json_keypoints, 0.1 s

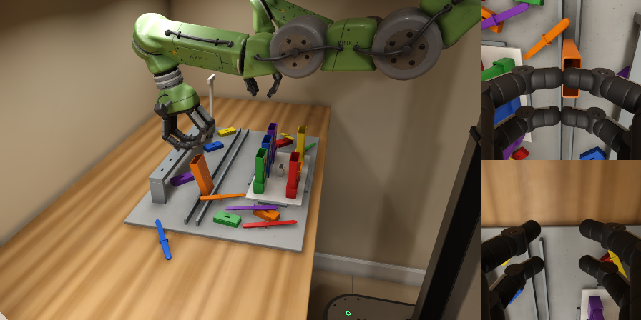R 508 -304 139, 0 0 -100, -100 0 0, 32, tips 18 -24 147, 18 24 146, -18 24 147, -18 -24 147. L 586 129 145, -30 1 -95, 95 -2 -30, 0, tips 18 7 131, 18 -5 130, -18 -7 130, -18 7 129. Base. Camera 297 865 549, 21 -85 -49, -97 -24 0
{"right": {"points": [508.5, -303.9, 259.4, 534.5, -303.7, 139.3, 482.4, -303.7, 139.4], "thumb": [18.4, -24.2, 146.7], "index": [18.4, 23.9, 146.5], "middle": [-18.4, 24.5, 146.6], "ring": [-18.4, -24.4, 146.6]}, "left": {"points": [622.1, 128.0, 259.6, 595.8, 128.7, 142.1, 576.7, 129.2, 148.1], "thumb": [18.4, 7.3, 130.6], "index": [18.4, -5.4, 130.2], "middle": [-18.4, -7.0, 129.6], "ring": [-18.4, 7.2, 129.5]}, "base": [0.0, 0.0, 0.000]}

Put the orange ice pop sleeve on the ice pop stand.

{"right": {"points": [508.4, -303.8, 259.3, 534.5, -303.7, 139.3, 482.0, -303.7, 139.3], "thumb": [18.4, -24.1, 146.8], "index": [18.4, 24.2, 146.5], "middle": [-18.4, 24.1, 146.9], "ring": [-18.4, -23.9, 146.9]}, "left": {"points": [627.1, 120.9, 263.1, 601.0, 120.8, 145.6, 581.9, 121.0, 151.5], "thumb": [18.4, 6.3, 129.7], "index": [18.4, -2.2, 129.2], "middle": [-18.4, -6.7, 128.9], "ring": [-18.4, 6.6, 128.5]}, "base": [-0.1, 0.0, 0.000]}
